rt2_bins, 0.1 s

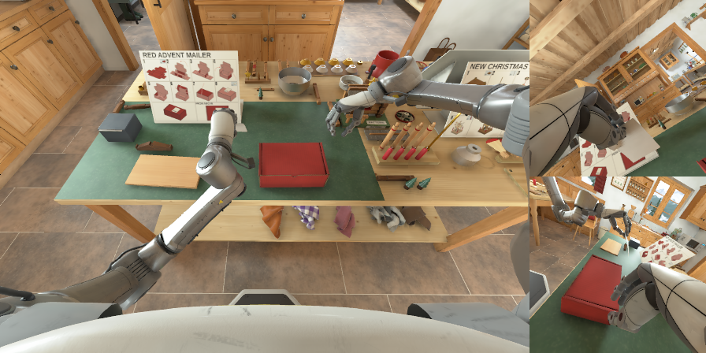R 674 -262 928, -19 12 -97, 18 98 9, 20, tips 16 33 134, 25 69 136, 6 69 135, -11 70 132. L 665 106 974, 76 0 -64, -64 -2 -76, 0, tips 18 -44 133, 24 -55 135, 6 -57 135, -11 -49 130. Base. Head 0 54. Camera 129 -1 1427, 58 0 -82, 0 -100 0

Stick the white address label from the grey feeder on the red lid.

0 128 128 128 128 128 128 206 128 128 128 128 128 128 128 128 128 128 128 128 124 109 128 128 128 129 255 128 128 128 128 128 128 128 128 128 128 128 128 128 128 128 128 128
